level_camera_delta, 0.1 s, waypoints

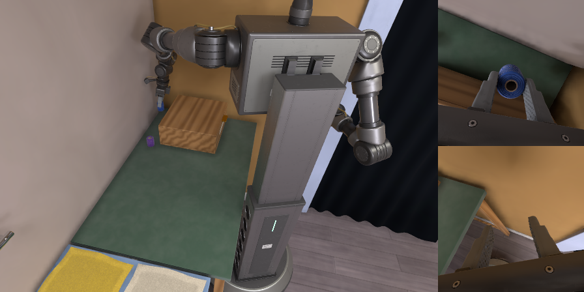R 452 781 1185, -24 72 66, 93 -2 36, 50. L -287 834 1315, -18 98 1, 4 -1 100, 36. Base. Camera 969, 4 65 76, 100 -6 0

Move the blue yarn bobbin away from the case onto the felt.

R500499500 L510459489500501500490 B500500500
